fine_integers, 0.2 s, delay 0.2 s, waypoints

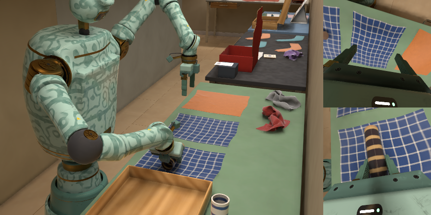R 432 -18 824, 0 65 -76, 100 0 1, 44. L 389 325 982, 0 0 -100, 0 100 0, 110. Base. Camera 807 -1144 1512, -32 87 -38, 94 35 0
43230,-1760,82377,-18140,-18173,-6700,4398,38855,32542,98208,16,-31414,0,11000,0,0,0

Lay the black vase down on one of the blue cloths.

43127,-1854,81932,-18173,-18188,-6620,3383,38877,32561,98162,17,-31420,1,11000,0,0,0
